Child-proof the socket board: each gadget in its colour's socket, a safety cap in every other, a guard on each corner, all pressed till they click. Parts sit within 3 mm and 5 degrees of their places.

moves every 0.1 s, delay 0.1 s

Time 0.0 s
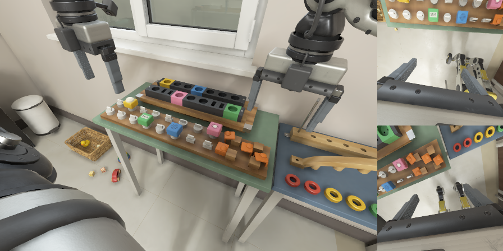C542 R548555318500600500581500441110e586517260 L449546340500600500581500441110e393507296 E536542

hold
R500497500 L500497500
R500491500e500491500 L500491500e500491500
R500483500e500483500 L500483500e500482500
R500477500e500478500 L500477500e500478500
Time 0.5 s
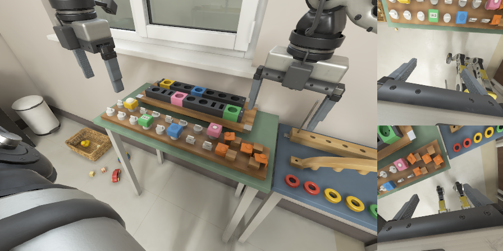C542 R548554318500600500581500441110e586518259 L449545340500600500581500441110e393508296 E536542

R500475500e499477500 L500475500e501478501
R500477500e499478500 L500478500e500479500
R500480500e500480500 L500480500e500480500
R500481500e500480500 L500480500e500481500
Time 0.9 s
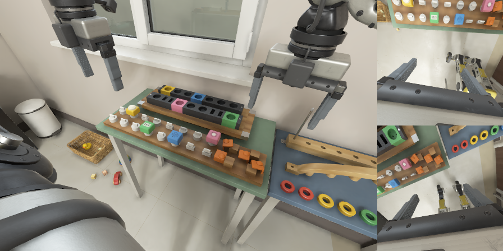C542 R548553318500600500581500441110e586517260 L449544340500600500581500441110e393507297 E536542

R500484500e501483500 L500484500e499482500
R500491500e502489500 L500492500e499486499
hold
hold
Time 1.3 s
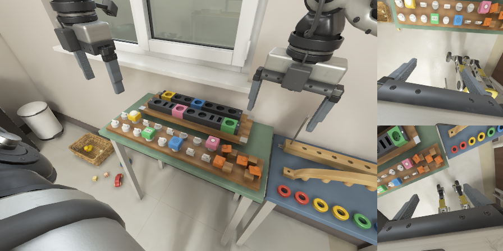C542 R548555318500600500581500441110e586518260 L449546340500600500581500441110e393507296 E536542

hold
hold
hold
R500500500 B500500503
B500500509
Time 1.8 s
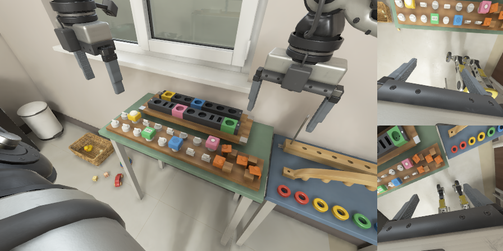C542 R548555318500600500581500441110e586517260 L449546340500600500581500441110e393507296 E536542

B500500518
B500500527
R499500500 L499500500 B500500535
B500500542
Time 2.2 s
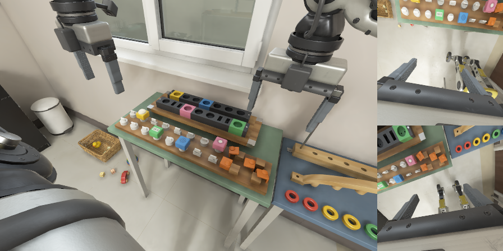C542 R548555318500600500581500441110e587517258 L449546340500600500581500441110e394507298 E536542

B500500549
B500500556
R499500501 L499500499 B500500562
B500500567
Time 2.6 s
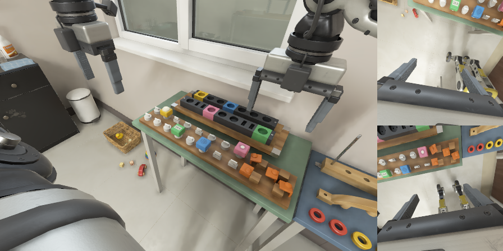C542 R548555318500600500581500441110e587517257 L448546340500600500581500441110e395507299 E536542

B500500571
B500500575
B500500578
B500500579
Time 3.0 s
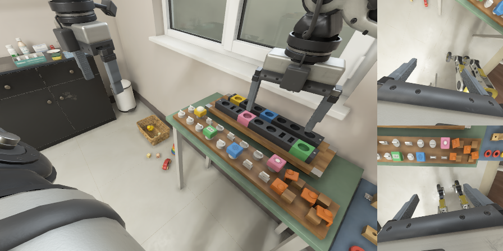C542 R548555318500600500581500441110e587517257 L448546339500600500581500441110e395507299 E536542

B500500580
B500500580
B500500579
B500500577
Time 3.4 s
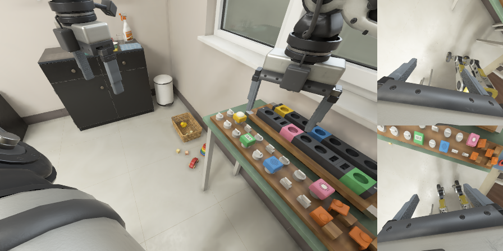C542 R548555318500600500581500441110e587517257 L448546339500600500581500441110e395507299 E536542

B500500574
B500500570
B500500565
B500500560
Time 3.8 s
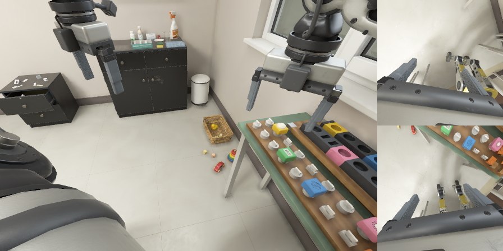C542 R548555318500600500581500441110e587517257 L448546339500600500581500441110e395507298 E536542

B500500554
B500500548
B500500540
R501500499 B500500532
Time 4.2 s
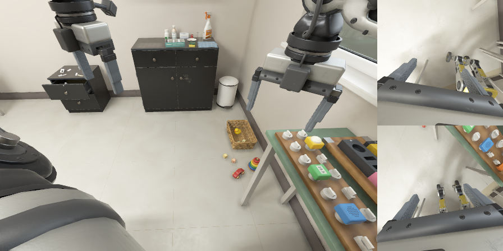C542 R548555318500600500581500441110e586517258 L448546339500600500581500441110e394507297 E536542

L501500501 B500500524
B500500516
R501500500 L501500500 B500500508
B504500500
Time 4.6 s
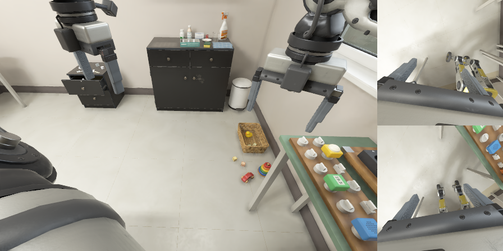C542 R548555318500600500581500441110e586517259 L449546340500600500581500441110e393507296 E536542

B514500492
B526500485
B537499479
L502500502 B547499474
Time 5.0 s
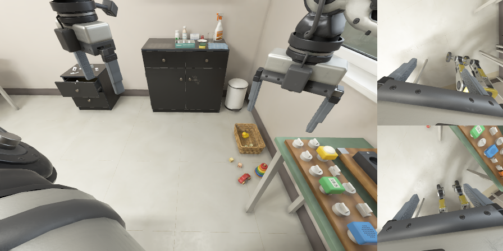C542 R548555318500600500581500441110e585517259 L449546340500600500581500441110e392507294 E536542

B555499470
B560498467
L501501501 B562498465
R501500499 B562498465
